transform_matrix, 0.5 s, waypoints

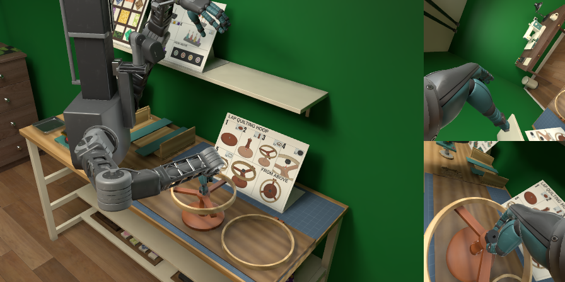R 424 -186 150, 0 -1 -100, -14 99 -1, 17, tips 15 25 124, 16 69 125, 6 44 63, -10 42 57. L 436 -115 733, 56 4 -83, -58 73 -36, 96, tips 15 12 123, 21 -106 124, 4 -106 125, -13 -107 122. Base. Camera 520 -1416 1098, -5 86 -51, 100 7 3
right matrix: -0.989 -0.145 0.004 0.424 -0.145 0.989 -0.010 -0.186 -0.002 -0.010 -1.000 0.150; gripper: 0.017; thumb: 0.015 0.025 0.124; index: 0.016 0.069 0.125; middle: 0.006 0.044 0.063; ring: -0.010 0.042 0.057
left matrix: -0.591 -0.579 0.562 0.436 -0.682 0.731 0.035 -0.115 -0.431 -0.362 -0.826 0.733; gripper: 0.096; thumb: 0.015 0.012 0.123; index: 0.021 -0.106 0.124; middle: 0.004 -0.106 0.125; ring: -0.013 -0.107 0.122
base: 0.000 0.000 0.000

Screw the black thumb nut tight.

right matrix: -0.774 0.633 0.001 0.424 0.633 0.774 -0.010 -0.185 -0.007 -0.006 -1.000 0.148; gripper: 0.002; thumb: 0.017 0.044 0.119; index: 0.018 0.050 0.120; middle: 0.006 0.045 0.063; ring: -0.010 0.042 0.056
left matrix: -0.591 -0.579 0.562 0.436 -0.681 0.731 0.036 -0.115 -0.432 -0.362 -0.826 0.733
